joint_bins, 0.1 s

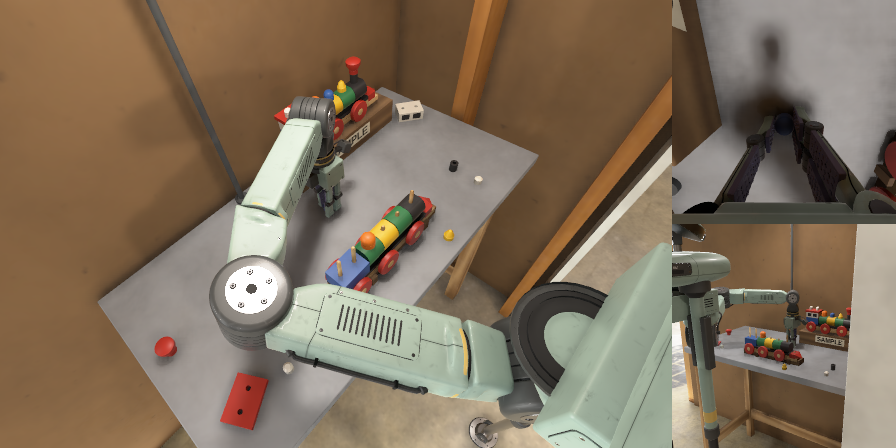R joints -39 102 89 100 78 89 28, 725 -107 21, 0 0 -100, -100 -1 0, 22. Torso joints 612. Base. Camera 303 227 667, 46 -38 -81, -72 -69 -9

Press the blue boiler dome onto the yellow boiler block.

128 129 127 128 127 129 128 27 128 128 128 128
